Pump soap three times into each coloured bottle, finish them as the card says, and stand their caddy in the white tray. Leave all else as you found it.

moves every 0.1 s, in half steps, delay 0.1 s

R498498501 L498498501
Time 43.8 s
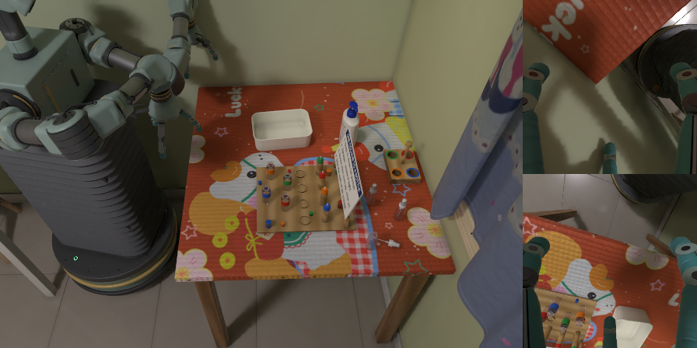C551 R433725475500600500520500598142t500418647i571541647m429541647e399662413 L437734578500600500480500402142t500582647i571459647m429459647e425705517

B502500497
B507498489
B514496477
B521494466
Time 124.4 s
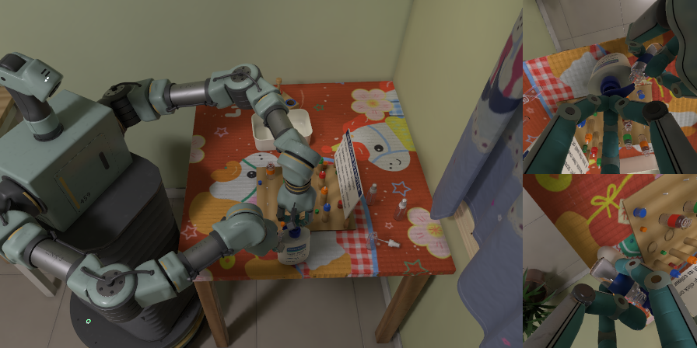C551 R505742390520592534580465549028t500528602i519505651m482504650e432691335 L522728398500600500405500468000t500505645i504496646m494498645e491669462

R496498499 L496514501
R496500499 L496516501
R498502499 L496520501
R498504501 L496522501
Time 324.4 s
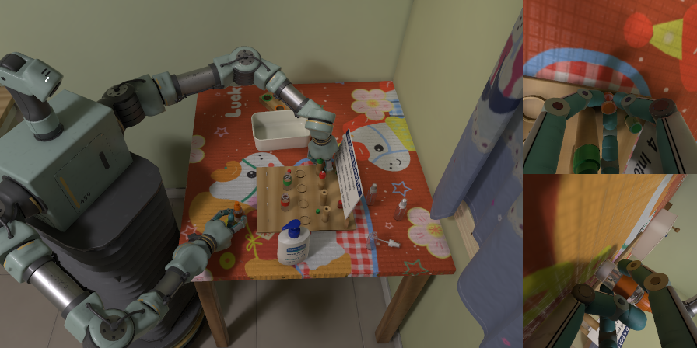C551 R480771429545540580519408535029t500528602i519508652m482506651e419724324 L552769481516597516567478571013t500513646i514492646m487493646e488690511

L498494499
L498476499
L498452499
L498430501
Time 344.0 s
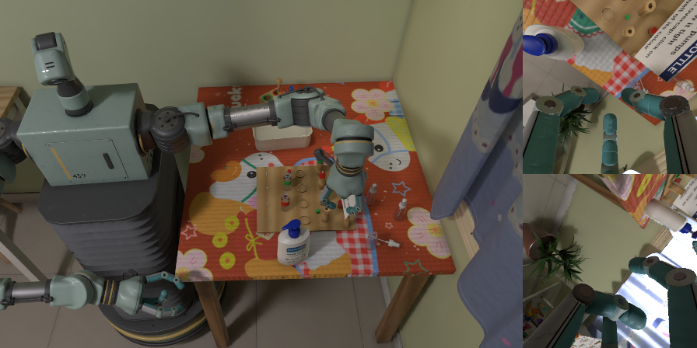C551 R443761359591541504540409502048t500529603i529517647m470516647e322716354 L551717401503600506533494594031t500524646i520488646m479488646e532687459

B499502491
hold
hold
hold
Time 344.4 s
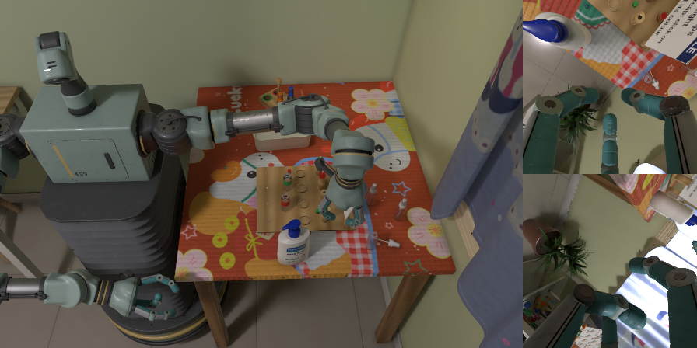C551 R441761358591540500540409500048t500529603i529517647m470516647e320716357 L550717395503600506537494593031t500524646i520488646m479488646e534687454

hold
hold
hold
hold
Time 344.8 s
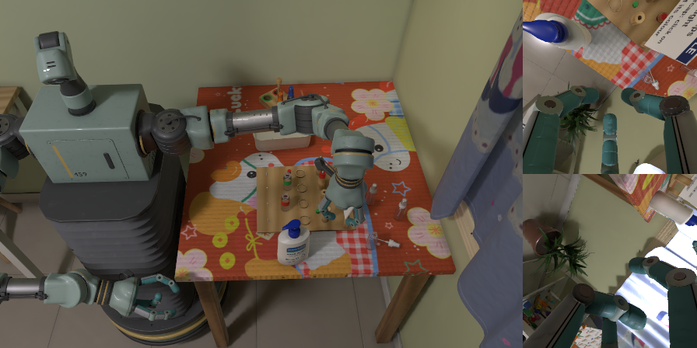C551 R441762358591541500541409500048t500529603i529517647m470516647e320716357 L551717395503600506537494593031t500524646i520488646m479488646e534687454

hold
hold
Lt500499500m498499500
Lt500490500i494504501m490494501
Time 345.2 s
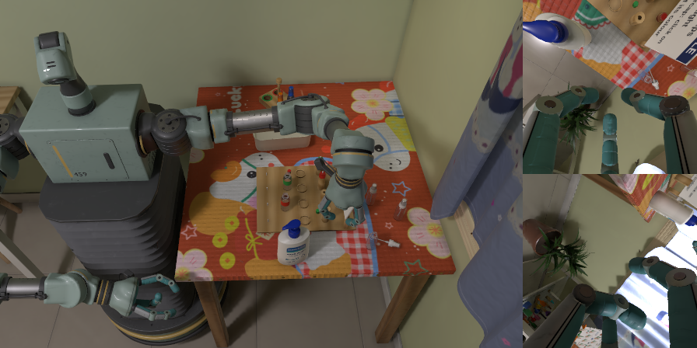C551 R441761358591541500541409500048t500529603i529517647m470516647e320716357 L550717395503600506537494593031t500524646i520488646m479488646e534687454

Lm486492503
Li493504500m486492503
Li495503499m485491502
Lm485491501
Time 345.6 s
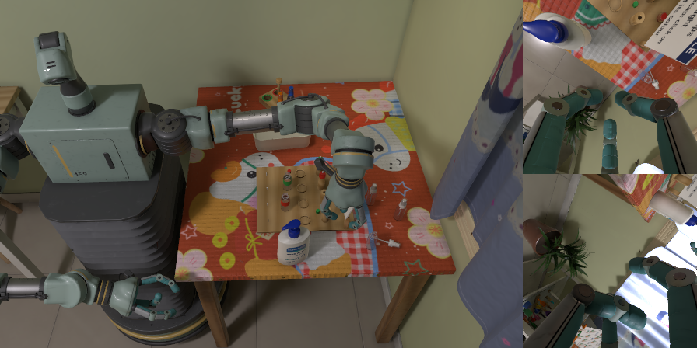C551 R441761358591541500541409500048t500529603i529517647m470516647e320716357 L550717395503600506537494593030t500515646i515491647m467481649e534687454

Lm485491500
Lm485491499
Li499500500m485491498
Lm485491497
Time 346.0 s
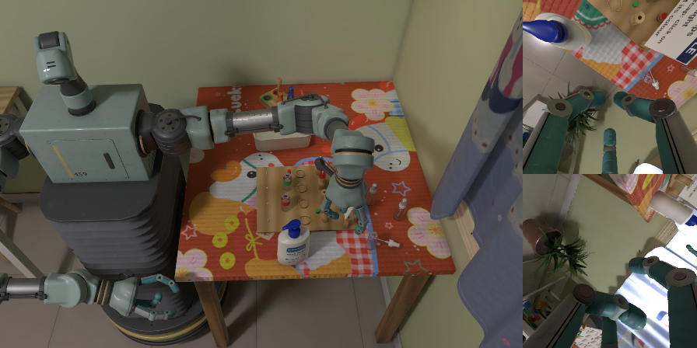C551 R441761358591541500541409500048t500529603i529517647m470516647e320716357 L550717395503600506537494593042t500514646i513493647m448470650e534687454

Lm485491496
Lm485492495
Lm485492494
Lm486492493
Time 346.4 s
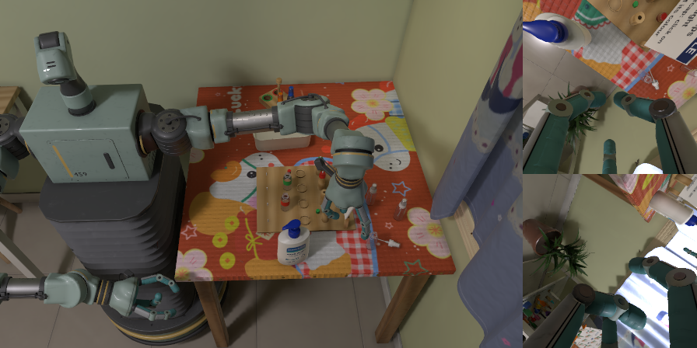C551 R441761358591541500541409500048t500529603i529517647m470516647e320716357 L550717395503600506537494593054t500514646i512493647m433461646e534687454

Lm486492492
Lm495497498
Lm490494493
Lm490494492
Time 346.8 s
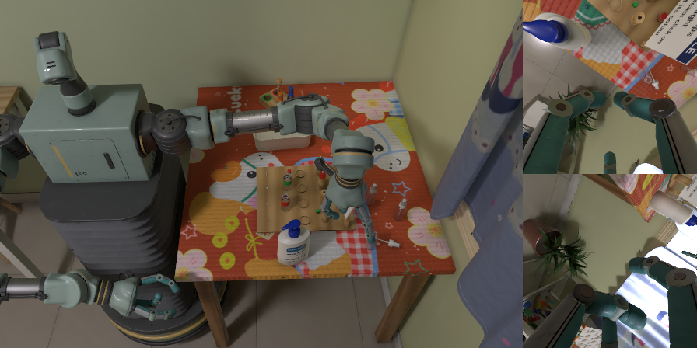C551 R441761358591541500541409500048t500529603i529517647m470516647e320716357 L550717395503600506537494593066t500514646i512493647m418453639e534687454

Lm489494491
Lm492495494
Lm495497496
Lm496498497
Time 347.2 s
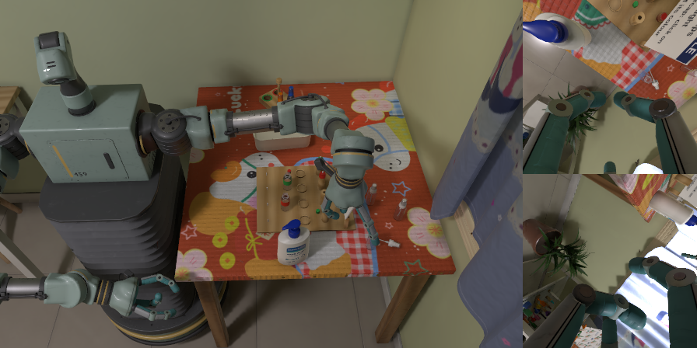C551 R441761358591541500541409500048t500529603i529517647m470516647e320716357 L550717395503600506537494593074t500514646i512493647m407446631e534687454

Lm497498497
hold
hold
hold
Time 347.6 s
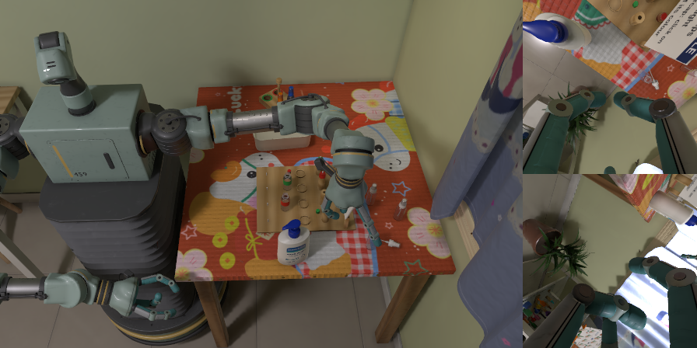C551 R441761358591541500541409500048t500529603i529517647m470516647e320716357 L550717395503600506537494593077t500514646i512493647m403444627e534687454

L506498521
L517498543
L531496576e490480564
L543496602e482470587
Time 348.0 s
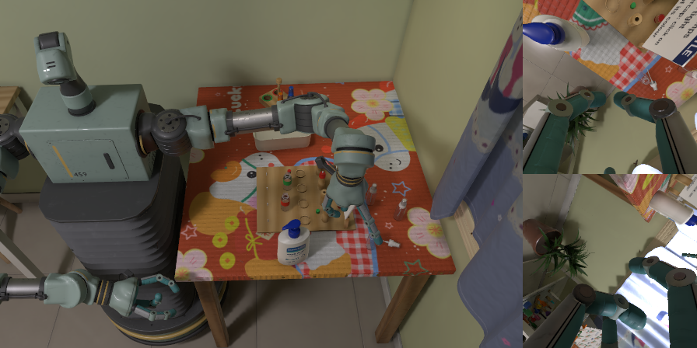C551 R441762358591541500541409500048t500529603i529517647m470516647e320716357 L552717398503600506537494593077t500514646i512493647m403444627e534687457

L554496624e473456602
L559496633e466450602
L560496636500502500500e461444593
L560494634502508501500e462448576
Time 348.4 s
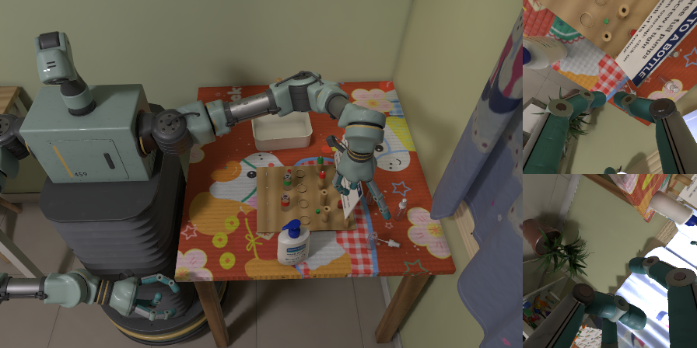C551 R441761358591541500541409500048t500529603i529517647m470516647e320716357 L560717417503600506537494593077t500514646i512493647m403444627e529681473

L557496625509528510500e469444543
L551498614516548518500e481442508
L548500604520564523500e491446484
L547506599520572525500
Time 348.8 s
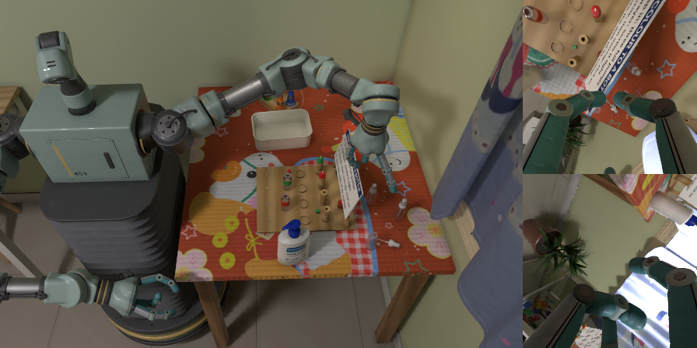C551 R441761358591541500541409500048t500529603i529517647m470516647e320716357 L570717438499600510549492587077t500514646i512493647m403444627e524671483

L544516595518576526500
L540530590516578524500
L536546583512578526500
L534560577509578524500
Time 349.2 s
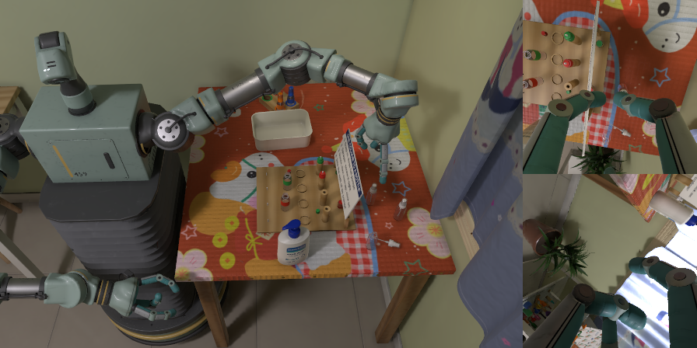C551 R441762358591541500541409500048t500529603i529517647m470516647e320716357 L578720455490597523582494558077t500514646i512493647m403444627e523665479

L532568570507574523500
L527568561504568522500
L518556545501552516500
L511540530501534510500
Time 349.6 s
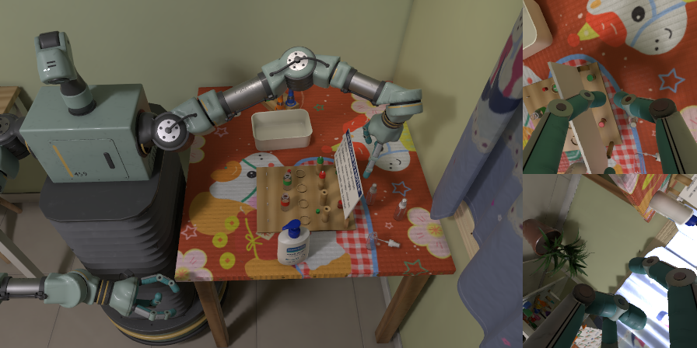C551 R441761358591541500541409500048t500529603i529517647m470516647e320716357 L584731467489594532598506518077t500514646i512493647m403444627e526669476

L505522515499518504500e508524500
L500508508501508502500
hold
hold
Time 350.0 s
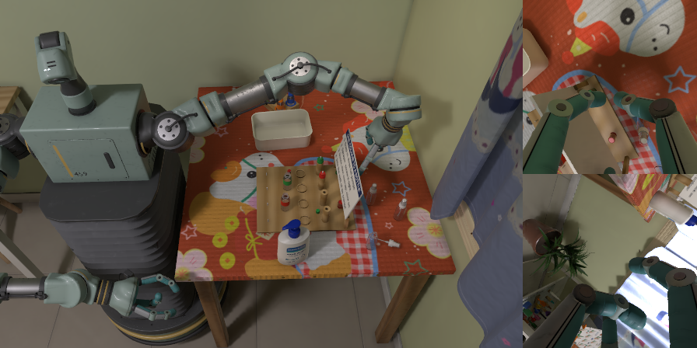C551 R441761358591541500541409500048t500529603i529517647m470516647e320716357 L585737471489594534599511502077t500514646i512493647m403444627e527673477

hold
hold
hold
L499512502
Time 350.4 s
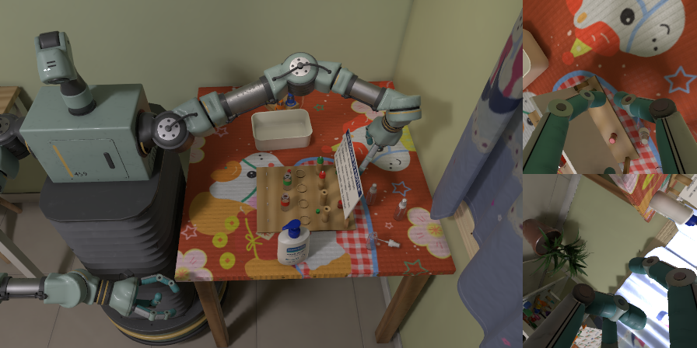C551 R441761358591541500541409500048t500529603i529517647m470516647e320716357 L585737471489593534599511502077t500514646i512493647m403444627e527673477

L499530504
L499552504
L499562504
L497558503
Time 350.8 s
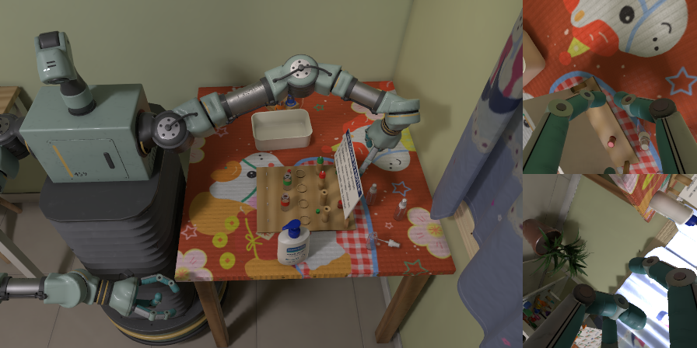C551 R441761358591541500541409500048t500529603i529517647m470516647e320716357 L585741471489593534599511502077t500514646i512493647m403444627e527675477

L497544503
L497524503
L498510501
hold
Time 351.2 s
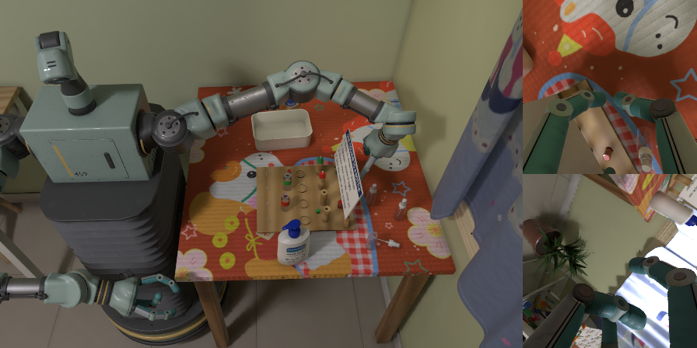C551 R441761358591541500541409500048t500529603i529517647m470516647e320716357 L585750471489593534599511502077t500514646i512493647m403444627e528680477

hold
hold
L497510505
L496524507
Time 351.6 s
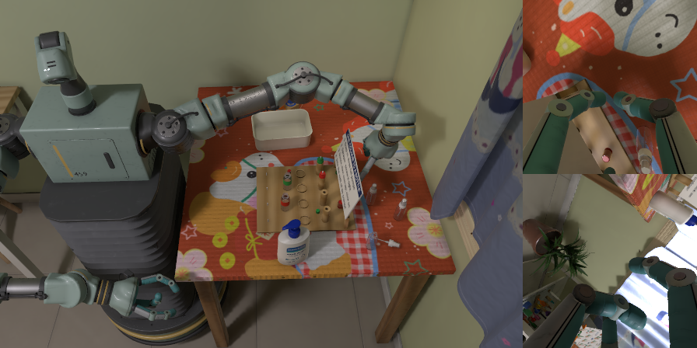C551 R441761358591541500541409500048t500529603i529517647m470516647e320716357 L586750471489593534599511502077t500514646i512493647m403444627e528680477

L493528504
L492526500498498499500
L488520495
L488518495
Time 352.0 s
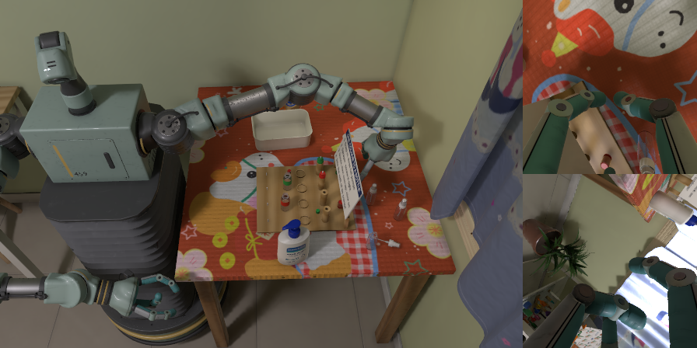C551 R441761358591541500541409500048t500529603i529517647m470516647e320716357 L585755472489593534599511502077t500514646i512493647m403444627e528682478

L488518493500500500500
L488518493e499514502
L488518493e501516502
L488518493
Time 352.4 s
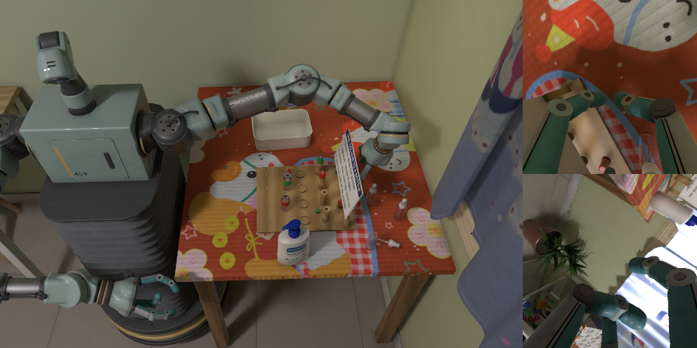C551 R441761358591541500541409500048t500529603i529517647m470516647e320716357 L583759470489594533599511503077t500514646i512493647m403444627e528684479

L486518494
L486518494
L488518493
L488518493
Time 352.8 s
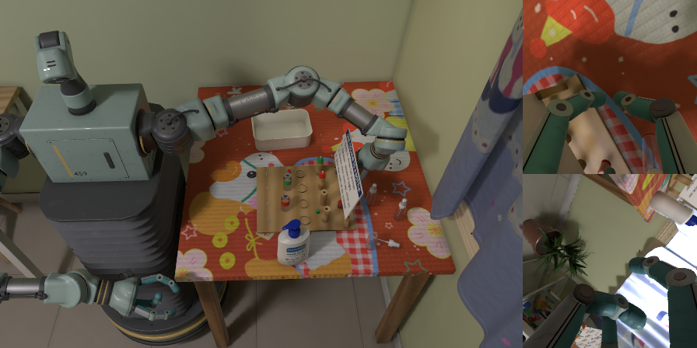C551 R441761358591541500541409500048t500529603i529517647m470516647e320716357 L581763469489594533599511503077t500514646i512493647m403444627e528686480

L483514493
L481510491
L479504492
L477500492
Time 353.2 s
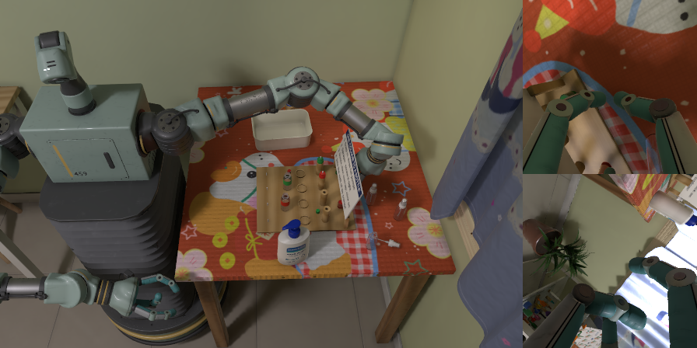C551 R441761358591541500541409500048t500529603i529517647m470516647e320716357 L579766467489594533599511503077t500514646i512493647m403444627e527686481

L476498490
L478496490
L483498493m501501501
Lm501502501
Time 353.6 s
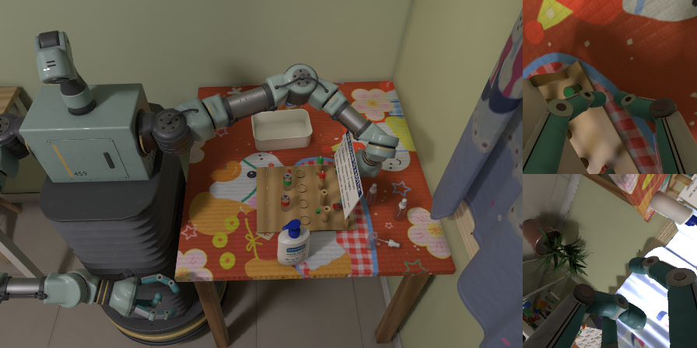C551 R441761358591541500541409500048t500529603i529517647m470516647e320716357 L576766466489594533599511503078t500514646i512493647m402443626e527686482

hold
Lm499500500
Lm498498498
hold
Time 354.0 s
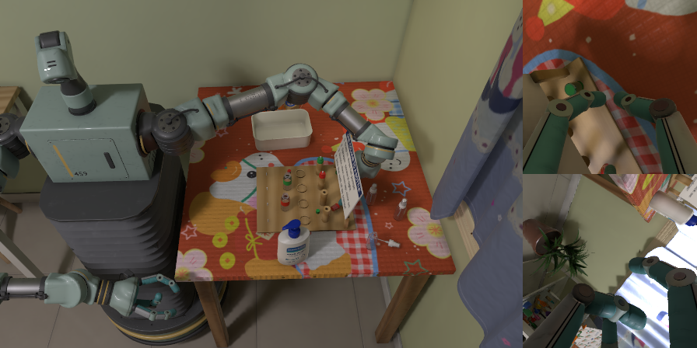C551 R441761358591541500541409500048t500529603i529517647m470516647e320716357 L575766465488594533599511503077t500514646i512493647m402444627e527685483

Lm500500499
Lm496497495
Lm495497495
hold
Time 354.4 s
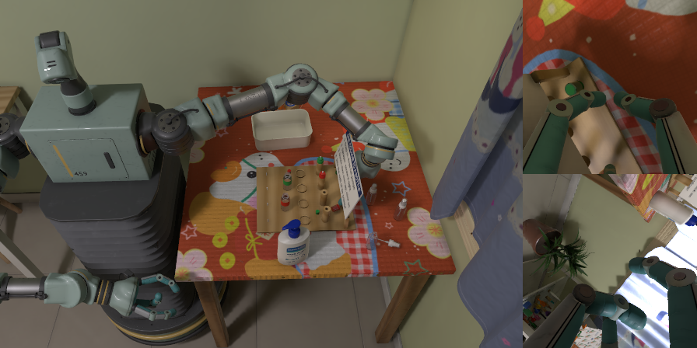C551 R441761358591541500541409500048t500529603i529517647m470516647e320716357 L575766465488594533599512503076t500514646i512493647m404445629e527685483

hold
Lm501501501
hold
L498496501
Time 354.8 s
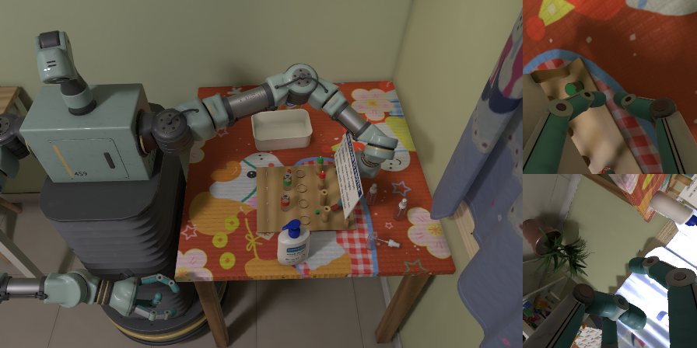C551 R441761358591541500541409500048t500529603i529517647m470516647e320716357 L575766465488594533599512503078t500514646i512493647m401443625e527685483

hold
hold
hold
hold
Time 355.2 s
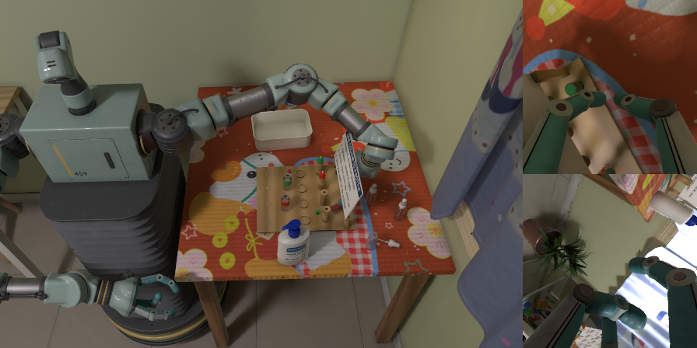C551 R441761358591541500541409500048t500529603i529517647m470516647e320716357 L575766465488594533599512503078t500514646i512493647m402444626e527685482

L506494505
L514492510
L521484514
L524480516
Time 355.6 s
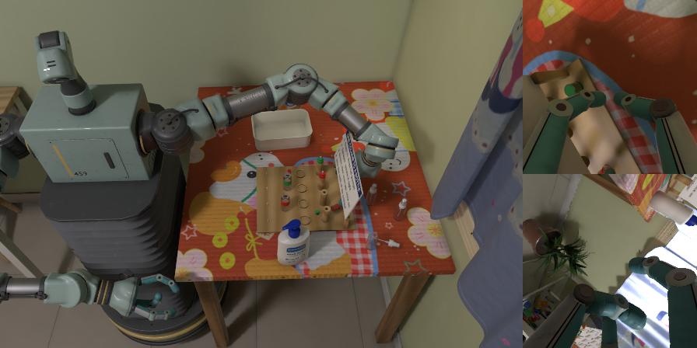C551 R441761358591541500541409500048t500529603i529517647m470516647e320716357 L576765466488594533599511503078t500514646i512493647m402444626e527685482

L516482512
hold
hold
L499496502
